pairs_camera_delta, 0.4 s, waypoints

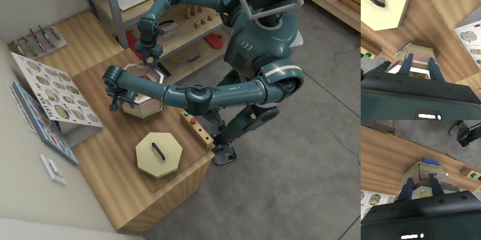R -141 -260 1113, -5 54 84, 93 33 -16, 41. L -226 -70 1012, 2 39 92, -93 -33 16, 40. Base. Camera 1872, 2 -46 -89

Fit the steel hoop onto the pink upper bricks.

R: position x=-2 y=-2 z=+3 rotation rx=-0.2 ry=-0.3 rz=+0.2 grip=-1 | L: position x=-1 y=-6 z=+6 rotation rx=+0.7 ry=+0.1 rz=+0.3 grip=+1 | base forward=+0 left=+0 turn_left=+0.0
